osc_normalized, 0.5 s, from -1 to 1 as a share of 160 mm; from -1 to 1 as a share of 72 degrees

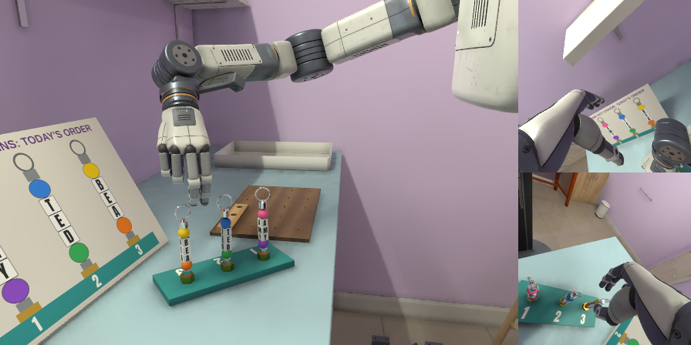R 510 -17 167, 1 0 -100, -44 90 0, 33, tips 15 22 124, 23 70 126, 6 71 125, -10 40 66, -22 39 59. L 625 -18 495, 0 0 -100, -100 0 0, 96, tips 15 12 123, 21 -106 124, 4 -106 125, -13 -107 122, -28 -104 102. Camera 281 565 364, 21 -94 -26, -98 -21 -2

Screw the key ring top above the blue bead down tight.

[-0.177, -0.178, 0.063, -0.006, -0.001, 0.061, 0.30, 0.000, 0.000, 0.000, 0.000, 0.000, 0.000, 0.000, 0.000, 0.000, 0.000, 0.000, 0.000, 0.000, 0.000, 0.000, 0.000, 0.000, 0.000, 0.000, 0.000, 0.000, -1.00, 0.000, 0.000, 0.000, 0.000, 0.000, 0.000, 0.000, 0.000, 0.000, 0.000, 0.000, 0.000, 0.000, 0.000, 0.000]
